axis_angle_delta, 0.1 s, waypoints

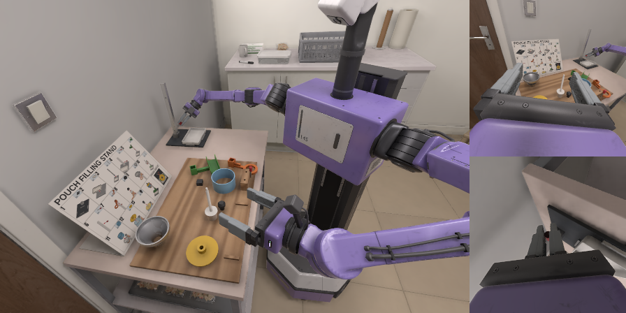R 301 -816 55, 82 -3 -57, -47 52 -71, 13. L 546 80 306, 27 -96 -7, -96 -26 -14, 94. Base. Camera 733 351 710, -45 -65 -62, -79 61 -6

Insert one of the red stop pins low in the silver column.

right position: 0.5 -0.1 -0.1; rotation: -0.34 0.24 0.91 0.8; gripper: 0.0
left position: 0.0 0.1 0.0
base: 0.0 0.0 0.0
